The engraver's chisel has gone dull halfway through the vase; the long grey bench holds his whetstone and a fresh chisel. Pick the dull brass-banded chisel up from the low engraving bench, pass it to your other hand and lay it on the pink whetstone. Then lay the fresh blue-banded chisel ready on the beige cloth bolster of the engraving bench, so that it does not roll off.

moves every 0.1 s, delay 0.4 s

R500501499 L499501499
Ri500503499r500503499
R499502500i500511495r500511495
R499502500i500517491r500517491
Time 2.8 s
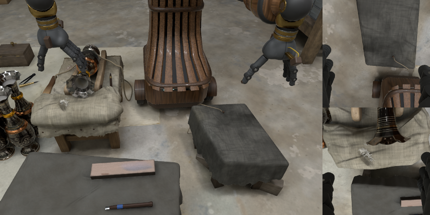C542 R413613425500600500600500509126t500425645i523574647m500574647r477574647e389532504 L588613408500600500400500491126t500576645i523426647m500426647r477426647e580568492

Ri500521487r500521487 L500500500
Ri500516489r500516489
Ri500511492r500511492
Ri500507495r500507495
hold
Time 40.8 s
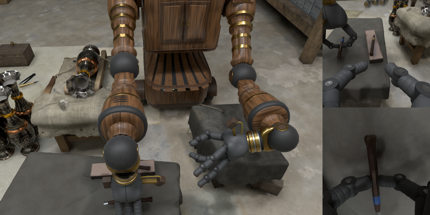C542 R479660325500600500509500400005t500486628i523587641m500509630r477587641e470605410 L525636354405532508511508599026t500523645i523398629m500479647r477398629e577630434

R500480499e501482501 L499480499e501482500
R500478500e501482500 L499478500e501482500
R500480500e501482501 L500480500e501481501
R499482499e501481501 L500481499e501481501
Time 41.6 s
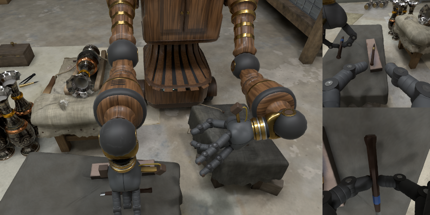C542 R479646325500600500509500400005t500486628i523587641m500509630r477587641e470593410 L525622354405532508511508599026t500523645i523398629m500479647r477398629e577618434

R500483499e501481501 L500482499e501481501
R500482499e501481500 L500482499e501482501
R499482499e501482501 L499483499e501482501
R499483499e501482501 L499483500e501482501
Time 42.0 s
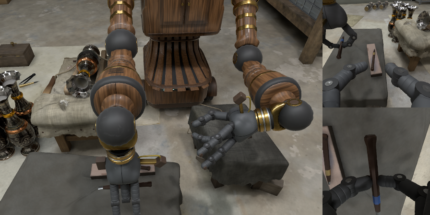C542 R479638325500600500509500400005t500486628i523587641m500509630r477587641e470585410 L525614354405532507511508599026t500523645i523398629m500479647r477398629e577610434

R500484499e501482501 L499483500e501482501
R500484500e501483501 L500483499e501482501
R500481499e501482501 L500482499e501482501
R499482499e501482500 L500482499e501482501
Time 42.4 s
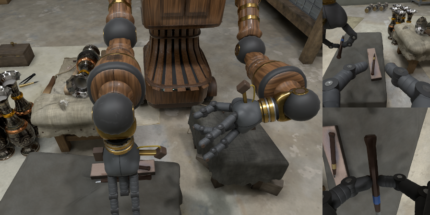C542 R479629325500600500509500400005t500486628i523587641m500509630r477587641e470576410 L525606354405532507510508599026t500523645i523398629m500479647r477398629e577601434

R499484499e501482501 L499484499e501483501
R500484500e501483501 L499483499e501483501
R500484499e501483501 L499484500e501483501
R500483499e501482501 L500483500e501483501
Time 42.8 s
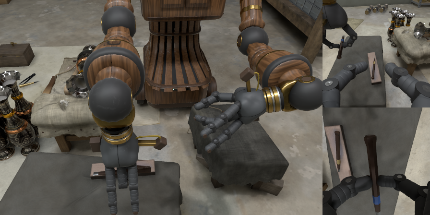C542 R479621325500600500509500400005t500486628i523587641m500509630r477587641e470568410 L525598354405532507510508599026t500523645i523398629m500479647r477398629e577593434

R499483499e501482501 L500484499e501483501
R499483499e501483501 L499484499e501482501
R499483499e501482501 L499483499e501482501
R500483499e501482501 L499482499e501482501
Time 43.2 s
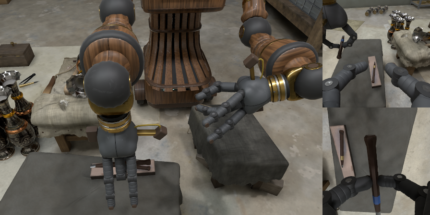C542 R479613325500600500509500400005t500486628i523587641m500509630r477587641e470560410 L525590354405532507511508599026t500523645i523398629m500479647r477398629e577585434

R500485499e501483501 L500485499e501483502
R500490499e501484501 L500490500e501484502
R500495499e501490501 L500495500e501490502
L499499499
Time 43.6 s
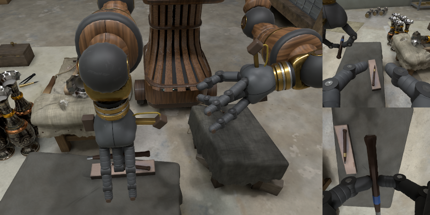C542 R479606325500600500509500400005t500486628i523587641m500509630r477587641e470552410 L525583354405532508511508599026t500523645i523398629m500479647r477398629e577577434

hold
R499501499
hold
hold
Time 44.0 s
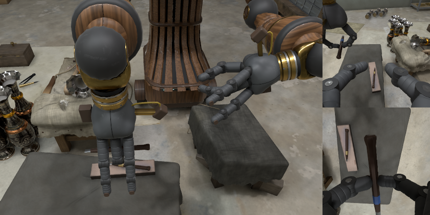C542 R479600325500600499509499400005t500486628i523587641m500509630r477587641e470545410 L525576354405532507511508599026t500523645i523398629m500479647r477398629e577570434

R494503504
R486507509
R476512516
R469514522
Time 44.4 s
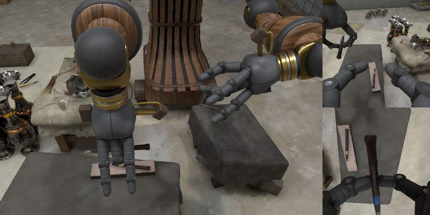C542 R479600325500600500509500400005t500486628i523587641m500509630r477587641e470545410 L525576354405532508511508599026t500523645i523398629m500479647r477398629e577570434

R464517526
R462518528500501500500
R460519529
R460519528
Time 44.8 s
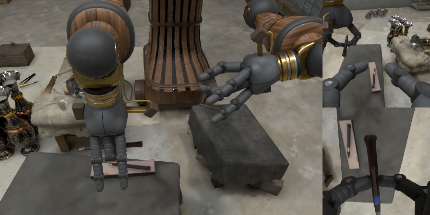C542 R474602329500600500509499400005t500486628i523587641m500509630r477587641e467555414 L525576354405532508511508599026t500523645i523398629m500479647r477398629e577570434

R460519528
R461518528501501500500
R461518529
R460519529
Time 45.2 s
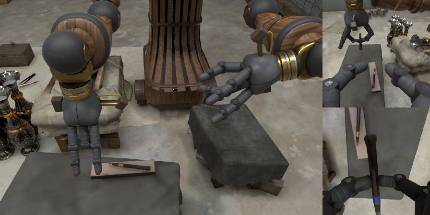C542 R457610342500600499508499400005t500486628i523587641m500509630r477587641e455572426 L525576354405532508511508599026t500523645i523398629m500479647r477398629e577570434

R460519529
R460518528
R460518528501501500500
R461519528
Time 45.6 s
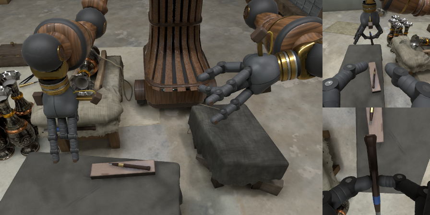C542 R440617355500600499507499400005t500486628i523587641m500509630r477587641e440581438 L525576354405532508511508599026t500523645i523398629m500479647r477398629e577570434

R461519529
R460518529
R462518531500501499500
R465518533
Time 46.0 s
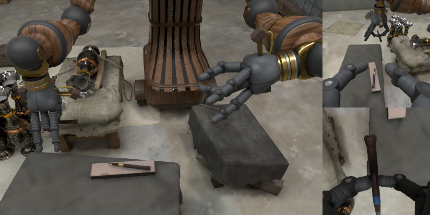C542 R422625368500600499507500400005t500486628i523587641m500509630r477587641e424584452 L525576354405532508511508599026t500523645i523398629m500479647r477398629e577570434

R470518538
R475517542
R482515545
R488514547
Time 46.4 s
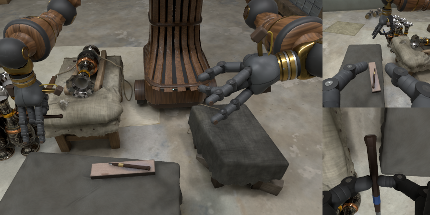C542 R405633381500600500506500400005t500486628i523587641m500509630r477587641e407580467 L525576354405532508511508599026t500523645i523398629m500479647r477398629e577570434

R491513547
R493512545
R495512537
R496513527
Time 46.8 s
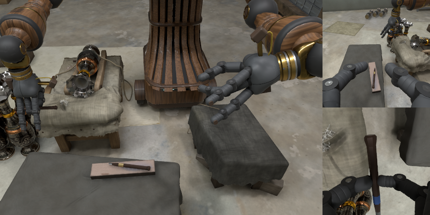C542 R394640400500600499506499400005t500486628i523587641m500509630r477587641e392570485 L525576354405532508511508599026t500523645i523398629m500479647r477398629e577570434

R497515517
R498517510
R499515505
R500511501
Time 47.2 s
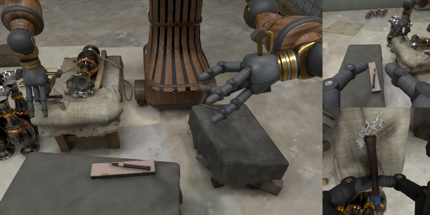C542 R391645419500600499506499400005t500486628i523587641m500509630r477587641e380552497 L525576354405532508511508599026t500523645i523398629m500479647r477398629e577570434

R499506500
R499503500
hold
hold
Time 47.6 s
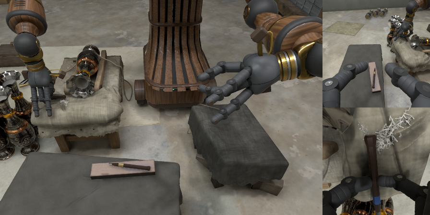C542 R390651425500600500506500400005t500486628i523587641m500509630r477587641e381553500 L525576354405532508511508599026t500523645i523398629m500479647r477398629e577570434

Rt500507497m500490495
R499501500t500504498i500503498m500495497r500503498
Rt500498500i500508495m500504499r500507495
Rt500493500i500514489m500511500r500514489
R500501499t500492501m500511501
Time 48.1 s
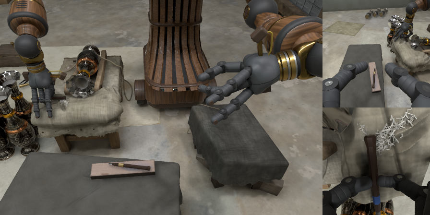C542 R390652425500600499506499400005t500486628i523587641m500509630r477587641e381555500 L525576354405532508511508599026t500523645i523398629m500479647r477398629e577570434

R500499499t500494500i500508493m500511502r500509493
R500493499t500497500i500507494m500509502
R500488498m500507502r500502498
R502484490i500504496m500501500
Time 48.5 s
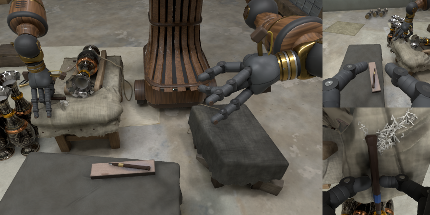C542 R390652425500600500506500400013t500482629i523595636m500514629r477596635e381554500 L525576354405532508511508599026t500523645i523398629m500479647r477398629e577570434

R504484480i500502498m500498500
R508484468
R510484459i500504497m500498500
R511484455
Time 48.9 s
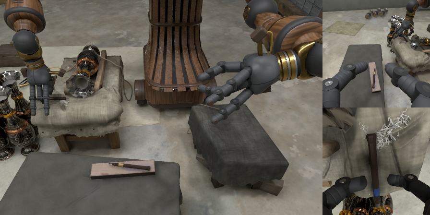C542 R390647424500600500506500400027t500478628i523601630m500523631r477602630e379549499 L525576354405532508511508599026t500523645i523398629m500479647r477398629e577570434

R511484455i500502498
R511485457
R510487461500500501500
R507491470
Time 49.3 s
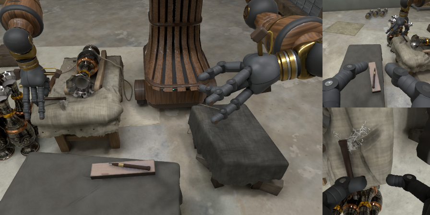C542 R394639409501600500506500400025t500478629i523602630m500521631r477602629e383558493 L525576354405532507511508599026t500523645i523398629m500479647r477398629e577570434

R504494481
R502498491
hold
R500502499
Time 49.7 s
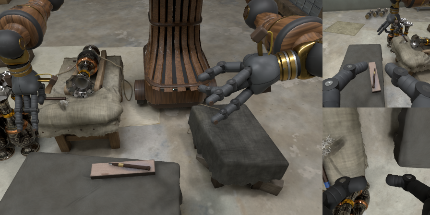C542 R398633393501600500506500400025t500478629i523603629m500521631r477602629e396573479 L525576354405532507510508599026t500523645i523398629m500479647r477398629e577570434

hold
hold
hold
hold
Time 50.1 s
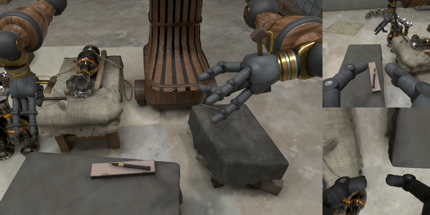C542 R400631388500600500506500400025t500478629i523603629m500521631r477602629e399576474 L525576354405532508511508599026t500523645i523398629m500479647r477398629e577570434

hold
hold
hold
hold
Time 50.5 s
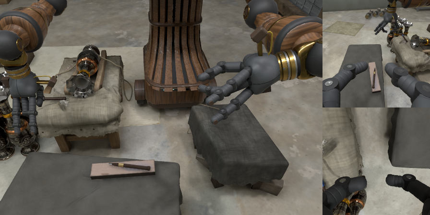C542 R400631388500600500506500400025t500478629i523603629m500521631r477602629e399576474 L525576354405532508511508599026t500523645i523398629m500479647r477398629e577570434

hold
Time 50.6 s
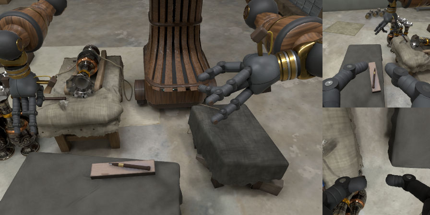C542 R400631388500600500506500400025t500478629i523603629m500521631r477602629e399576474 L525576354405532508511508599026t500523645i523398629m500479647r477398629e577570434

hold
hold
hold
hold
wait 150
done
